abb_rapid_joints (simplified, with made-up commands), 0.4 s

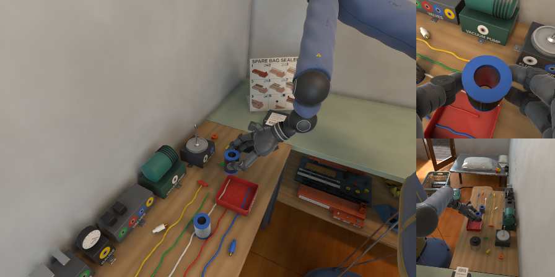R joints 109 22 -114 136 -60 -46 -98, 656 52 177, 66 32 -68, 43 -90 -1, 47, tips 0 -35 176, 15 34 177, -15 35 178. Torso joints 680. Camera 399 527 725, 46 -61 -64, -82 -57 -5
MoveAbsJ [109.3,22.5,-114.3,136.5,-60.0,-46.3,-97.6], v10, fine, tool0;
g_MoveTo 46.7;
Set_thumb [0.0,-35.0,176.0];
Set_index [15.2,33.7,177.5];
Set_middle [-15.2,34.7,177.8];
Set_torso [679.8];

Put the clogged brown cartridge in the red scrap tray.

MoveAbsJ [105.2,17.5,-117.2,138.7,-61.2,-53.5,-93.3], v200, fine, tool0;
g_MoveTo 32.3;
Set_thumb [0.0,-24.2,173.1];
Set_index [15.2,25.1,175.5];
Set_middle [-15.2,25.1,175.8];
